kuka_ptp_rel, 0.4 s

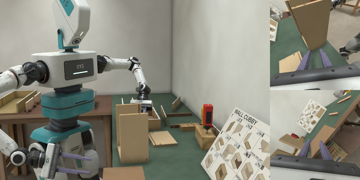R joints 28 80 -78 103 -132 -34 74, 460 -283 77, 73 64 -21, 16 -47 -87, 40. L joints 58 84 -90 124 -64 26 -62, 370 189 89, 27 -72 -64, -94 -35 0, 40. Torso joints 389. Base. Camera 1190 -973 577, -57 80 -20, 82 58 -2

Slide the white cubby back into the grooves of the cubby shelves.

R: PTP_REL {A1 -0.03, A2 -15.51, A3 -3.88, A4 -24.34, A5 -2.93, A6 -17.84, A7 22.76}
